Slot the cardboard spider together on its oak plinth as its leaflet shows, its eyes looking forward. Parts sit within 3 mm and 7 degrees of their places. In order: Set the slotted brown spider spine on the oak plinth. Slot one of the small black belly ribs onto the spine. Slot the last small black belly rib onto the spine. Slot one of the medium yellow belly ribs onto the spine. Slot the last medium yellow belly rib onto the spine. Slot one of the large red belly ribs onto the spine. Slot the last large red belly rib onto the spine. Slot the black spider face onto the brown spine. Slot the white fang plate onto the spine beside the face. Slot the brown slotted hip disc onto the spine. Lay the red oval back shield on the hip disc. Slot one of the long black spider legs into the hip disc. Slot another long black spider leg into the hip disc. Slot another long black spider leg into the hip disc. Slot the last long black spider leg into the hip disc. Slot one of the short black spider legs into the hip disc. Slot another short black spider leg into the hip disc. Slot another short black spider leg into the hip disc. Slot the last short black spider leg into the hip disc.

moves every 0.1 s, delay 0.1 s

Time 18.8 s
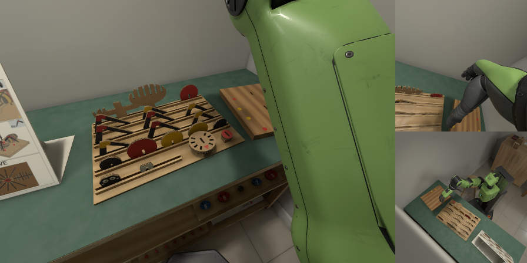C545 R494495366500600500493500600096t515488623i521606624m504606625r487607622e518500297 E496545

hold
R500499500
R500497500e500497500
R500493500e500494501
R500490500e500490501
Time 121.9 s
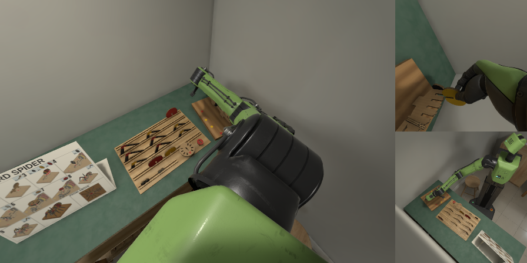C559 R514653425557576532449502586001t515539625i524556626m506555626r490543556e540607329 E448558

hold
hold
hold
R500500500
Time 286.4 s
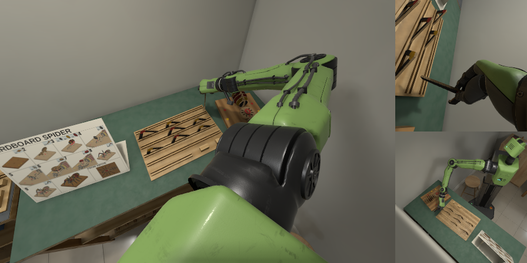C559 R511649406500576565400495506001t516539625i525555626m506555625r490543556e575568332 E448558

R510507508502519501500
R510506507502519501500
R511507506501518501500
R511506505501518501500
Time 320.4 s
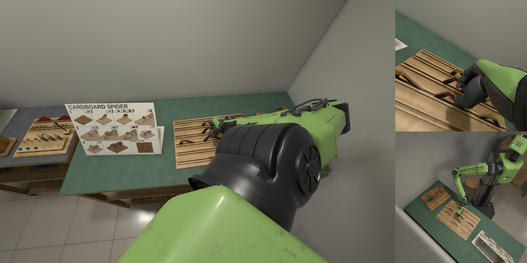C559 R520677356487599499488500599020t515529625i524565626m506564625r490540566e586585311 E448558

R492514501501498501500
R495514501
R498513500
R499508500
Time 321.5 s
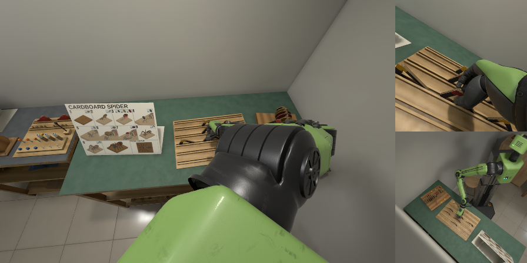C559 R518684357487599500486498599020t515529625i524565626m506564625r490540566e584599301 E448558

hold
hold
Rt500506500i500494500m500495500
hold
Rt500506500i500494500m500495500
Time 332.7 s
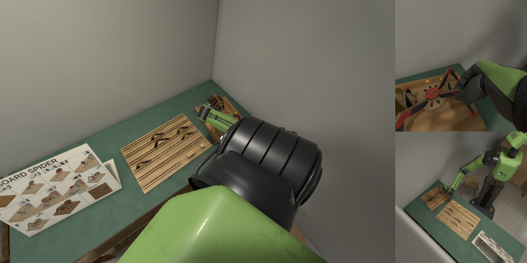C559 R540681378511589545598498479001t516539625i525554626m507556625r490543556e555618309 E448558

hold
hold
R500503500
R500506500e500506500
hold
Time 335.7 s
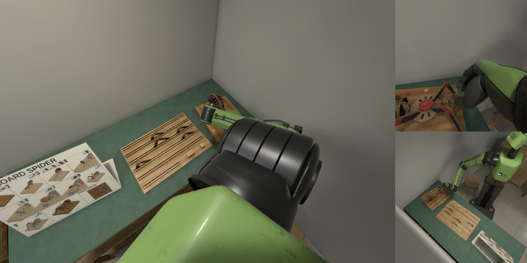C558 R546667373516588544598483499020t515529624i524564625m507564625r490540566e567611309 E448558

R519486484494488489500
R518488485493489489500
R518491486492490488500
R517493489491492488500
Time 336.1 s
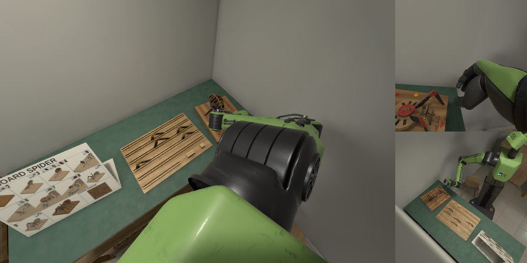C559 R555661366524589539593468518020t515529624i524564625m507564625r490540566e578601308 E448558

R516495491490493488500
R515497493489494488500
R514498495488495488500
R512499498489496489500
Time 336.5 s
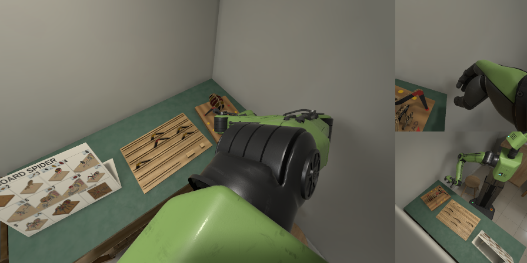C559 R562659362536589528583456533020t515529624i524564625m507564625r490540566e582595309 E448558

R510500499490497491500
R508501499491498493500
R506500499493499495500
R503500500496499497500
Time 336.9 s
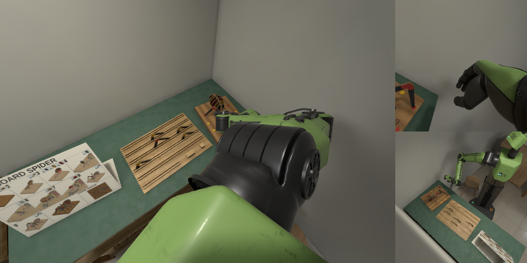C559 R567659361546587517576452543020t515529624i524564625m507564625r490540566e582595309 E448558

R501500500
hold
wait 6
B500500502
B500500508
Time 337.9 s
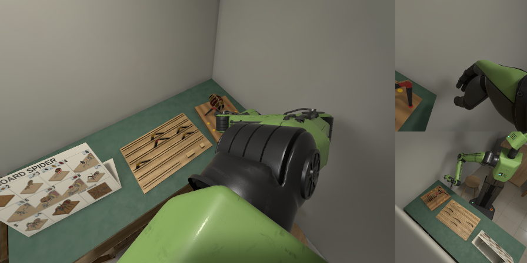C559 R567659361547587515575451545020t515529624i524564625m507564625r490540566e582595309 E448558

B500500517
B500500527
R498499500 B500500535
B500500543
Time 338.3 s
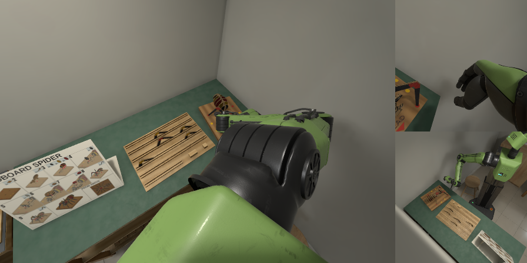C558 R567659361547587515575451545020t515529624i524564625m507564625r490540566e582595309 E448558

B500500551
B500500558
R499500500 B500500564
B500500569
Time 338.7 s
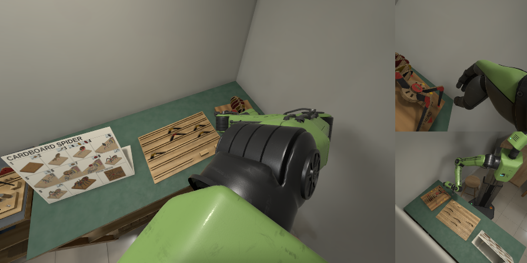C559 R567659361547587515575451545020t515529624i524564625m507564625r490540566e582595309 E448558

B500500574
B500500577
B500500580
R499499500 B500500581
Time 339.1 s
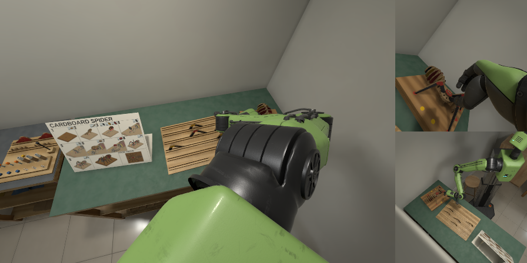C559 R567659361547587515575452545020t515529624i524564625m507564625r490540566e582595309 E448558

B500500582
B500500582
B500500581
B500500578
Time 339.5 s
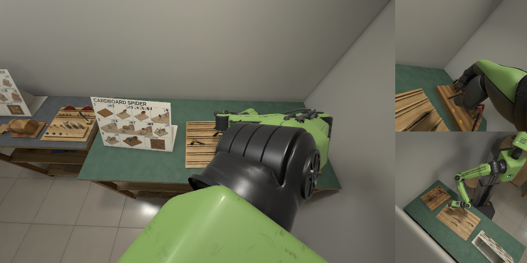C559 R567659361547587515575452545020t515529624i524564625m507564625r490540566e582595309 E448558

B500500574
B500500570
B500500565
B500500559
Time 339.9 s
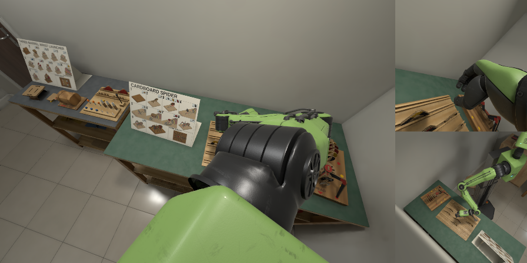C559 R567659361547587515575452545020t515529624i524564625m507564625r490540566e582595309 E448558

R501500499 B500500553
B500500545
B500500536
B500500528
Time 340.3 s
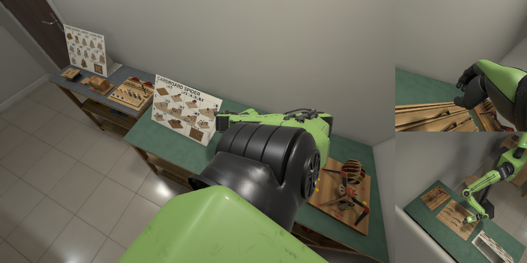C559 R567659361547587515575451545020t515529624i524564625m507564625r490540566e582595309 E448558

B500500519
R501501500 B500500510
R501501499
hold
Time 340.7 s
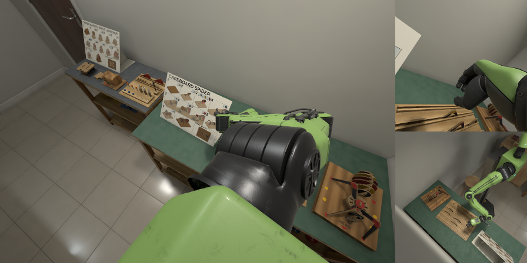C559 R567659361547587515575451545020t515529624i524564625m507564625r490540566e582595309 E448558

hold
hold
hold
R500498500
R500494500e500494500
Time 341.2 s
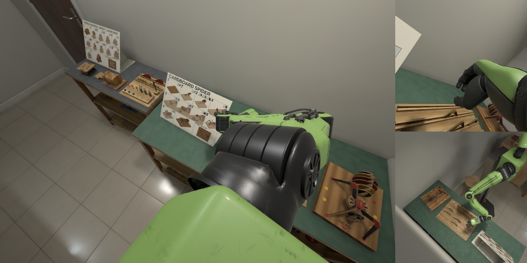C559 R567659360547587515575451545020t515529624i524564625m507564625r490540566e582595309 E448558

R500490500e500490500
R500491500e500491500
hold
hold
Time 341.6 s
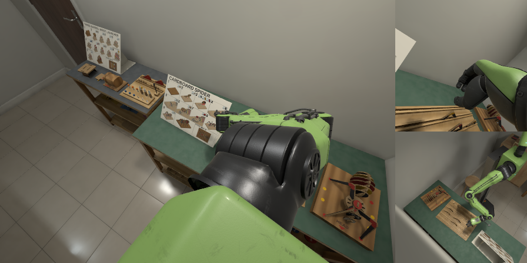C558 R567659361547587515575451545020t515529624i524564625m507564625r490540566e582595309 E448558

hold
hold
hold
R505507496495498499500
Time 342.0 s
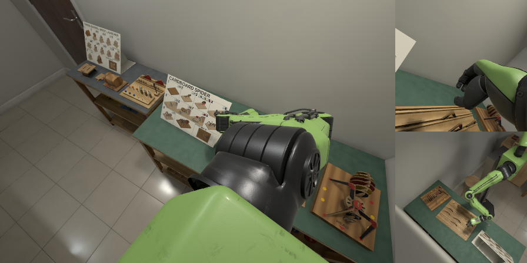C559 R567659361547587515575451545020t515529624i524564625m507564625r490540566e582595309 E448558

R511515493490495497500
R516520491486493496500
R519522490484493496500
R520524488483492496500
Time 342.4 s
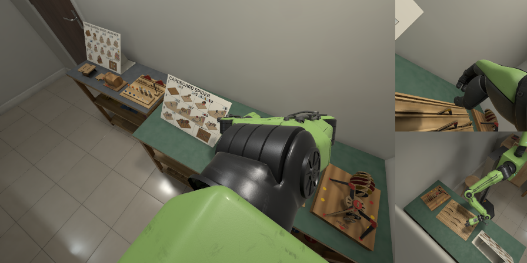C559 R573666357550586505569457558020t515529624i524564625m507564625r490540566e583595307 E448558

R519523487483492496500
R520521487484492496500
R521521486484492496500
R521521485483491497500
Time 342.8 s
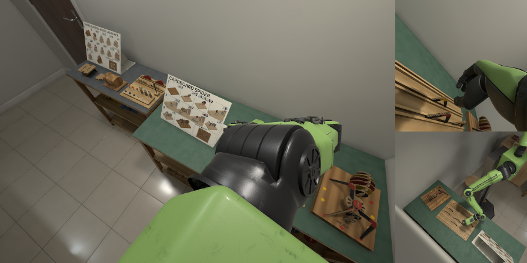C559 R582675351556582490559469575020t515529624i524564625m507564625r490540566e585596303 E448558

R521520485484491497500
R520518485485492497500
R518516486487493498500
R515512489489494498500
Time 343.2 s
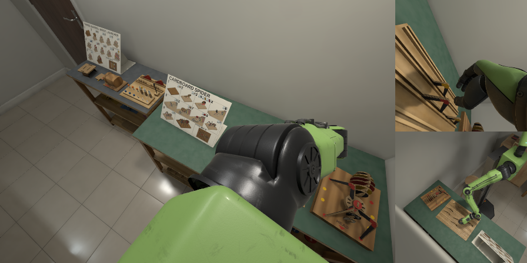C559 R591683344562575478547486587020t515529624i524564625m507564625r490540566e587596298 E448558

R512508491492495499500
R506505495496497499500
hold
R499500500500500500500
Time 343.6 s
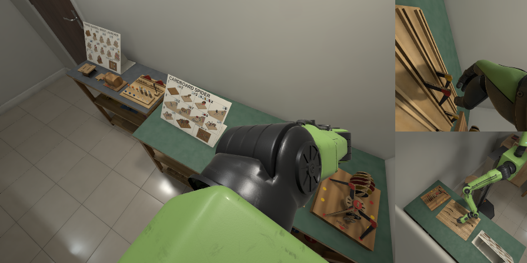C558 R595686341565572475542495591020t515529624i524564625m507564625r490540566e588596296 E448558

hold
hold
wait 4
R500511502499501502500
R500521503497502503500
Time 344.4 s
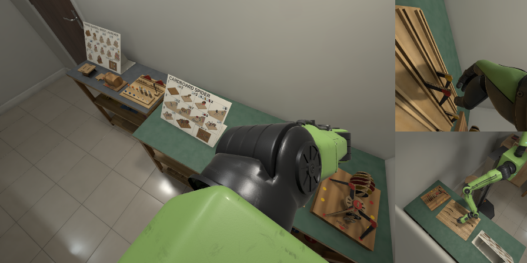C559 R595687341564572474542495591020t515529624i524564625m507564625r490540566e588596296 E448558

R500521502497502503500
R499516500498502503500
R500509500
hold
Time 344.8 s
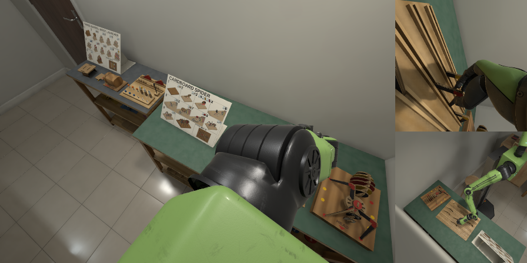C559 R595695342560574470545500589020t515529624i524564625m507564625r490540566e584603294 E448558

hold
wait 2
Rt500503500i500497500m500496500
Rt500504500m500495500
Rt500504500i500497500m500495500
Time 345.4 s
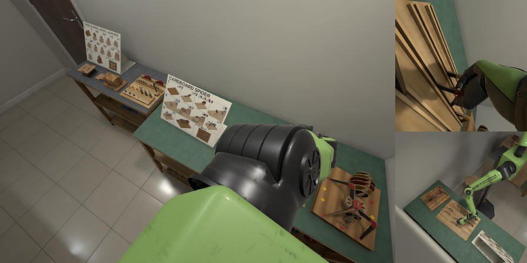C559 R595696342560574470545500589019t515530624i524564625m507564625r490540566e584603294 E448558

Rt500504500i500496500m500495500
Rt500503500m500495500
Rt500503500i500496500m500495500
Rt500504500i500496500m500495500
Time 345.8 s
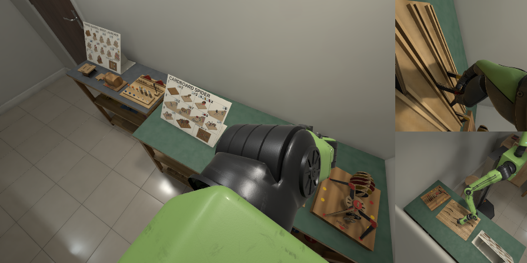C559 R595696342560574470545500589008t515535624i524559625m507557625r490540566e584603294 E448558

Rt500504500i500496500m500495500
Rt500499500i500496500m500500499
Ri500496500
Rt500502499m499498499
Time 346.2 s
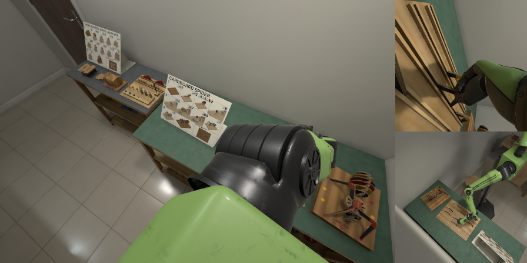C559 R595695342560574470545500589004t515536625i524555625m507554626r490540566e584603294 E448558

Rt500508498i499500499m499495499
Rt501513496i499498498m499494498r500500497
Rt501515496i499497498m500493497
Rt501513496r500500497
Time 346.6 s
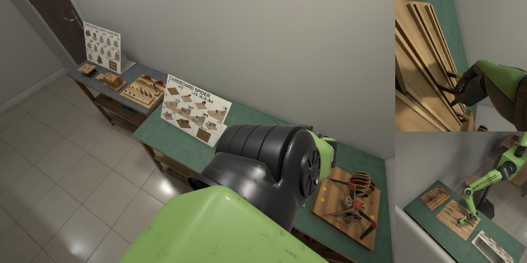C559 R595696342560574470545500589002t515536624i523554625m506553626r490540565e584603294 E448558

Ri499496499r500500497
hold
Rr500500497
hold
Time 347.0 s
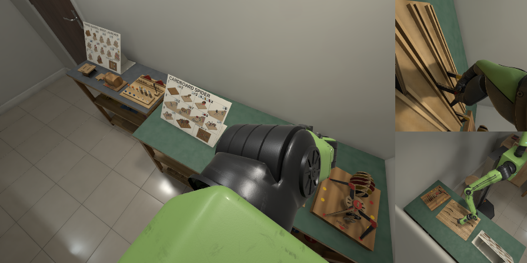C559 R595695342560574470545500589002t515537624i523554625m507553626r490540561e584603294 E448558

Rr500501497
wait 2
R500495500m498492496r500501498e500495500
R500489500e500488500
R499485500e500485500
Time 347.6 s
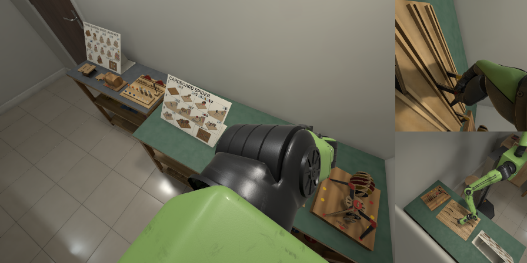C559 R595696342560574470545500589002t515537624i523554625m507553626r490541557e584603294 E448558

R499488499e500489500
hold
hold
hold
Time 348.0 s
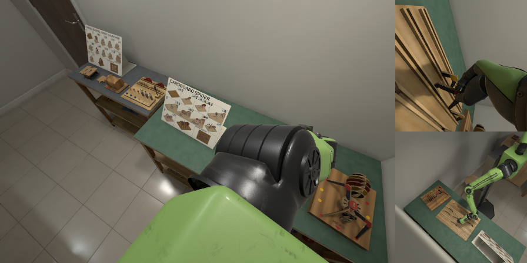C558 R595696342560574470545500589001t515537624i523554625m506553625r490542556e584603294 E448558

hold
R500500500
R500498502500498500500
R500493508500493502500
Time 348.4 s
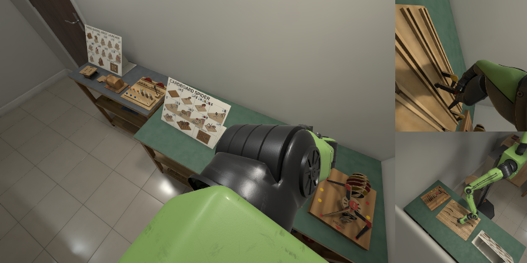C559 R595696342560574470545500589001t515537624i523554625m506553625r490542556e584603294 E448558

R500489514500488503500
R499487518499484503500
R498487520498483503500
R498488520497482503500
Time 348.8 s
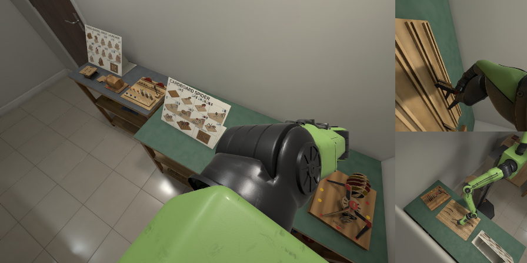C559 R595691349562576481527503596001t515537624i523554625m506553625r490542556e588596297 E448558

R499490521497482504500
R499493522497483505500
R499495524496483506500
R500496526496483506500
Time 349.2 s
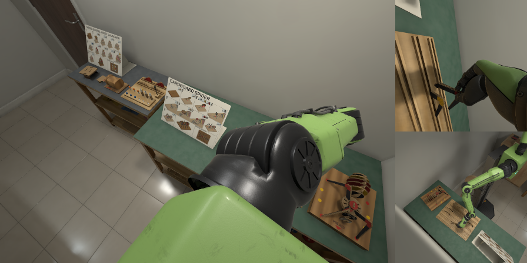C559 R594687359560580493500509600001t515537624i523554625m506553625r490542556e590585304 E448558

R502496528496484507500
R502495528496484507500
R503493528496485507500
R504492527496486507500
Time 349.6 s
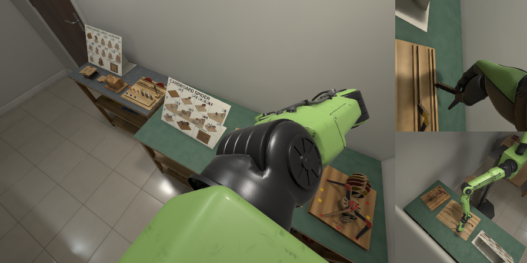C559 R595686371553585501475514596001t515537624i523554625m506553625r490542556e590578312 E448558

R504490526496486507500
R503487524495486507500
R503485522496486507500t500511497m500492496r500501500
R503483521496487507500
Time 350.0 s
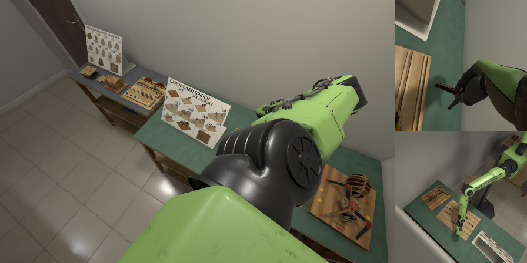C559 R596681382543590505454517587001t515537624i523554625m506553625r490542556e587573318 E448558

R503481519497487507500
R502478518497486507500
R501475516498486507500
R500472515499486507500
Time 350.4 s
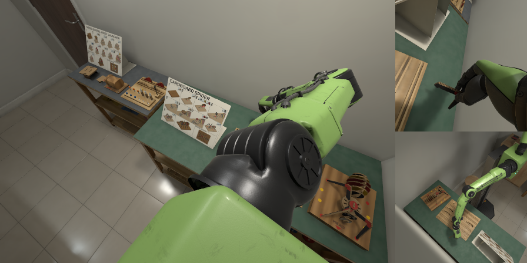C559 R597672390532594509436515575002t515537625i523554625m506552625r490543556e585571321 E448558

R499471513500485507500
R497467512500484507500
R495466510501484506500
R494469508502485506500
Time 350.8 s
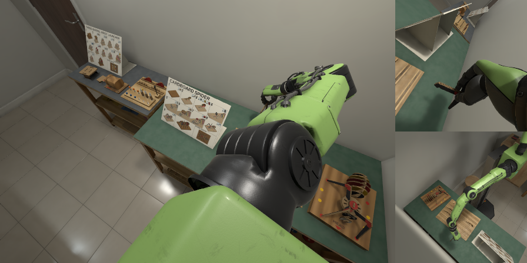C559 R596659396520597514419508558002t515537625i523554625m506552625r490543556e582570324 E448558

R494472506502487505500
R494477505502489504500
R495484503502492502500
R498492501
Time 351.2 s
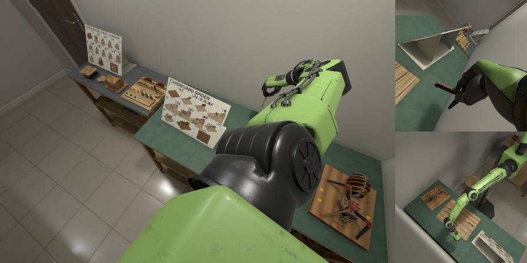C559 R593648399510597520409501542002t515537625i523554625m506552625r490543556e580569327 E448558

hold
hold
hold
B500500496
B500500487
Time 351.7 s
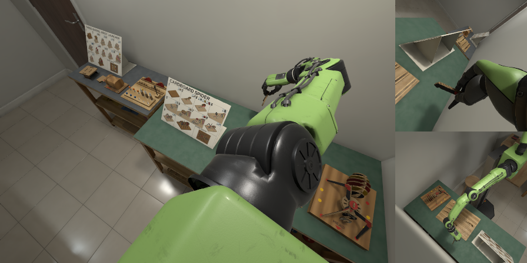C559 R593647400509597521409500541002t515537625i523554625m506552625r490543556e580568327 E448558

B500500475
R501500498500500501500 B500500464
R502500498 B500500455
B500500445
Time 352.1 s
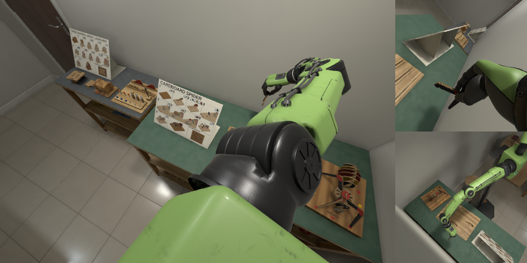C559 R593647399509597521409500541002t515537625i523554625m506552625r490543556e578568328 E448558

B500500437
R501499499 B500500431
B500500427
R501500499 B500500424
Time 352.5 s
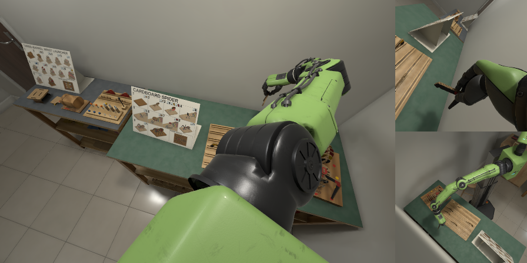C559 R594647399509597521409500541002t515537625i523554625m506552625r490543556e577569329 E448558

B500500422
B500500421
B500500422
B500500425
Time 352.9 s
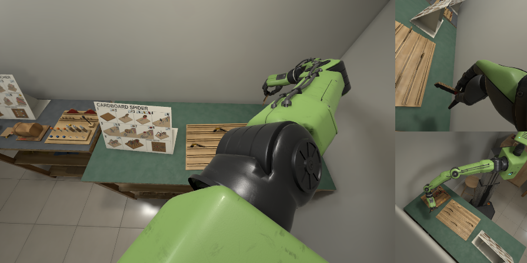C559 R594647399509597521409499541002t515537625i523554625m506552625r490543556e577569329 E448558

B500500430
B500500437
B500500444
B500500453
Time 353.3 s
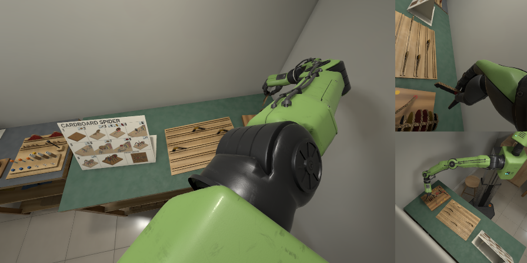C559 R594647399509597521409499541002t515537625i523554625m506552625r490543556e577569329 E448558

R498500501 B500500463
B500500473
B500500484
R498499501
